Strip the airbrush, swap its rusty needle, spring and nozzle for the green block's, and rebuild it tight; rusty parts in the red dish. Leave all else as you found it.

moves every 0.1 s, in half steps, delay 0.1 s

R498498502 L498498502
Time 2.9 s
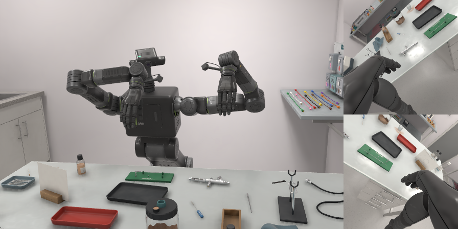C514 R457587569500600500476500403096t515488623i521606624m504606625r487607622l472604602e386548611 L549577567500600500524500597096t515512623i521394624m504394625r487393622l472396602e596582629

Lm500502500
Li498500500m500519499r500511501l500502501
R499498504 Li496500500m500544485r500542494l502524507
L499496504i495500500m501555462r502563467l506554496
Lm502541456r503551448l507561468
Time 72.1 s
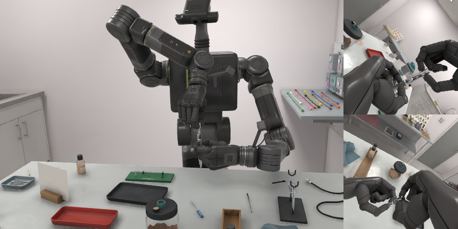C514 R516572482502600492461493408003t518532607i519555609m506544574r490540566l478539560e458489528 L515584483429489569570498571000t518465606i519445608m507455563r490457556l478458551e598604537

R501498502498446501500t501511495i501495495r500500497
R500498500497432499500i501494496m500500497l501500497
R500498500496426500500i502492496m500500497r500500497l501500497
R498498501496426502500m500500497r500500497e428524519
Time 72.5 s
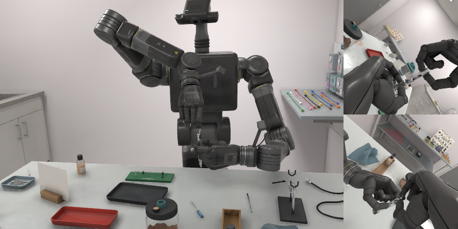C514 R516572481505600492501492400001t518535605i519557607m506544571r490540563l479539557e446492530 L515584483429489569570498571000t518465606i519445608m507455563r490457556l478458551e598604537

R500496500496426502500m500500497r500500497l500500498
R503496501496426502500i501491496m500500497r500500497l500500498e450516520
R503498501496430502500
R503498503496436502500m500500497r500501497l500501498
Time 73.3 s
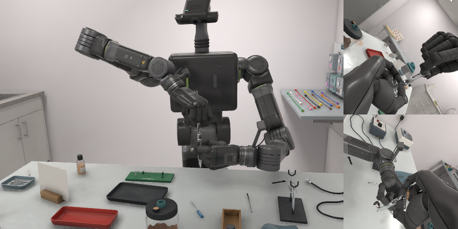C514 R517572481509599494582489443000t518535606i520556608m506544564r490541557l479541552e427505533 L515584483429489569570498571000t517465606i519445608m507455563r490457556l478458551e598604537

R501498502496428502500
R502498504496424500500
R505498506496422500500r500502499
R504498505496424502500
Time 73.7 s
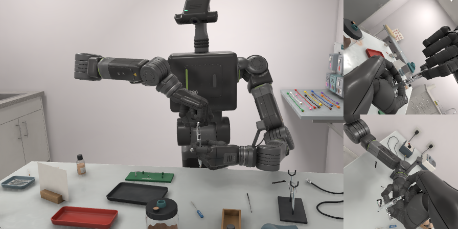C514 R517572481511599498599489491001t518535606i520556608m506545563r490541557l478541551e424524527 L515584483429489569570498571000t518465606i519445608m507455563r490457556l478458551e598603537

R506498504495424502500e553524461
R503498503495424502500
R503498503495424502500 Lt503481490
R502498504497424503500
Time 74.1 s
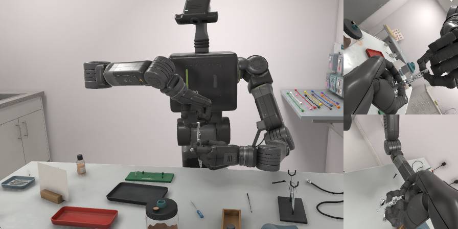C514 R517572481511599500589490544001t518535606i520556608m506545563r490543556l478541551e434531520 L515584483429489569570498571000t518465606i519445608m507455563r490457556l478458551e598604537

R502498505497426503500e576502468
R501498506497424503500
R501498506495424502500e581484475
R500500504495426502500
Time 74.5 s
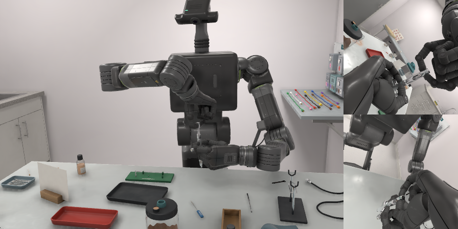C514 R518572482508600503554493584001t518535606i520556608m506545563r490543556l478541551e449532513 L515584483429489569570498571000t518465606i519445608m507455563r490457556l478458551e598604537

R500498504495428504500e575484486
R500498504497438503500
R499498503498454501500e544488496
R499500503498476501500
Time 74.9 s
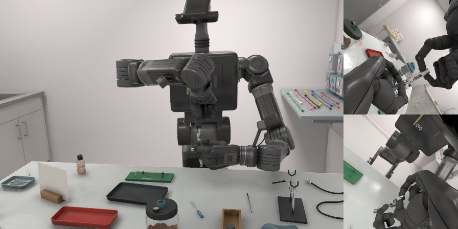C514 R518572482505600504510495599001t518535606i520556608m506545563r490543556l478541551e463529510 L515584483429489569570499571000t518465606i519445608m507455563r490457556l478458551e598603537

hold
hold
hold
Rt502508496i501491494
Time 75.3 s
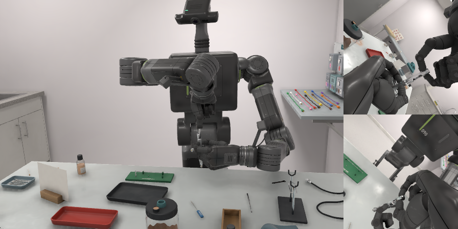C514 R518572483505600504503496600001t518535606i520556608m506545563r490543556l478541551e466528510 L515584483429489569570498571000t518465606i519445608m507455563r490457556l478458551e598604537

R499498503500502500500t501504498i500496497
R499498503499506498500t499500500i499500500
R499498503499518498500t499499500i499501500
R499498503501534497500t500498500i500502500
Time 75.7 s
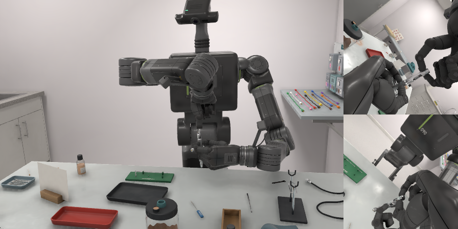C514 R518572482505600503506496600002t518534606i519557608m506545563r490543556l478541551e465528510 L515584483429489569570498571000t518465606i519445608m507455563r490457556l478458551e598604537

R498500501503558497500t500497500i500502500e447502508
R498500501503578497500t500496500i500503500
R498498501505596498500t500496500i500504500e406502524
R498498501505608496500t500499500i500504500m500499505r500500503l500499503
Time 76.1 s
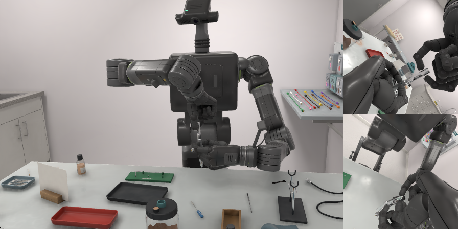C514 R518572482508600502549494587007t518530606i519560608m506545563r490543556l478541551e455529512 L515584483429489569570498571000t518465606i519445608m507455563r490457556l478458551e598604537

R497496499505616496500t500501500i499503500m500498507r500499504e390490547
R496496502506614495500m500499508r500498507l501497504
R498496501506610495500m500500506r500499504l501499504e414466558
R500496500505604496500i499500499m500500505r500500503l501499504
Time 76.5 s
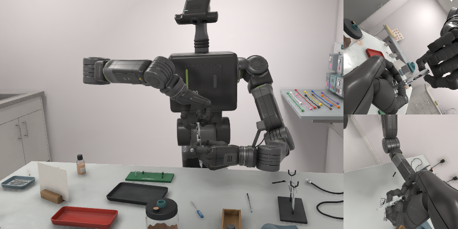C514 R517572482510599499597490524008t518530606i519563608m506543570r490541562l479539555e433527521 L515584483429489569570498571000t518465606i519445608m507455563r490457556l478458551e598604537

R500496500503590497500m500500503r500500502e463436545
R501498502502574495500r500500502l500500502
R502498504503566497500e504414533
R502498504504562498500r500499501l500500501e529394531
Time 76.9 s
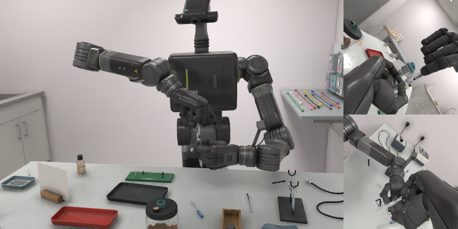C514 R517572481511599495593488464008t518531606i518563607m506543574r490541564l479539559e424516530 L515584483429489569570498571000t518465606i519445608m507455563r490457556l478458551e598603537

R502496504502556499500r500499501
R502496504502550499500
R500498504504548498500e540444515
R499498503504548498500r500500501e513488501
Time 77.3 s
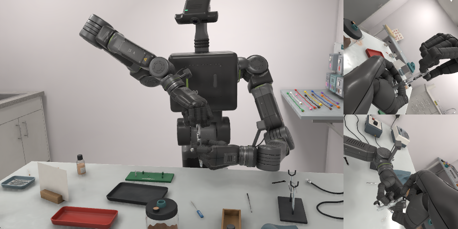C514 R517572481509599493572488432008t518531606i518563607m506543574r490540565l479539559e432495536 L515584483429489570570498571000t518465606i519445608m507455563r490457556l478458551e598603537

R498500501503552497500e497522484
R498498501503574497500e503536468
R498496501503594497500
R502496504505608498500
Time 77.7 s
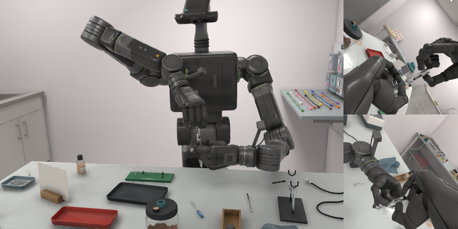C514 R516572481508599492535490407008t518531606i518563607m506543574r490540566l479539559e434496534 L515584483429489569570498571000t518465606i519445608m507455563r490457556l478458551e598603537

R504496505505612498500
R505498506504596498500e601476475
R502498505504572498500e579484485
R497498503503540501500
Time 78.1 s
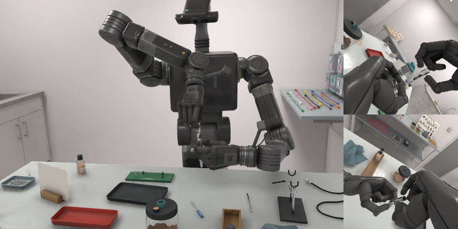C514 R516572482504599490466492406008t518531606i518563607m506543574r490540566l479539559e451493527 L515584483429489569570498571000t518465606i519445608m507455563r490457556l478458551e598603537

R497498503503516501500
hold
hold
hold
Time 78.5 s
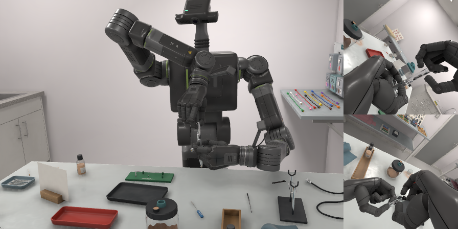C514 R516572482502600492454494411008t518531606i518563607m506543574r490540566l479539559e457492526 L515584483429489569570498571000t518465606i519445608m507455563r490457556l478458551e598603537

hold
R499498503499498498500t499505500i500496500
R496498502499496498500
R496498502499492498500i501495500
R498498501500488500500t500502500i500495500
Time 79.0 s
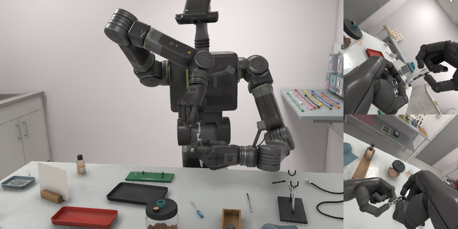C514 R516572482503600491455494411003t517534606i518561608m506543574r490540566l479539559e456492526 L515584483429489569570498571000t518465606i519445608m507455563r490457556l478458551e598603537

R499498503498478501500t500497500i500495500
R499498503498466501500t500499499i500499499
R499500503496450502500t501503497i501497497m500500498r500500498l500501498
R500498500496436502500t501509495i501495496m500500497r500500497l501500497e436514518
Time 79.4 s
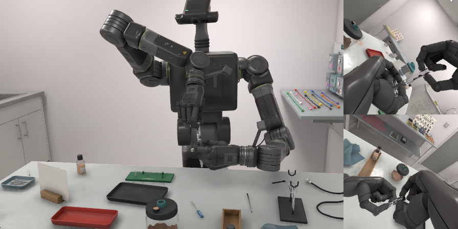C514 R516572482504600491470493405002t517533607i518557608m506543574r490540566l479539559e451493527 L515584483429489569570498571000t518465606i519445608m507455563r490457556l478458551e598603537

R500498500496428502500i501494497m500500497l501500497
R500496500494426501500t501509497i502492497m500500497r500500497l501501497
R500496500494426501500m500500497r500500497l501500498e435524522
R501498502496428502500m500500497l500500498
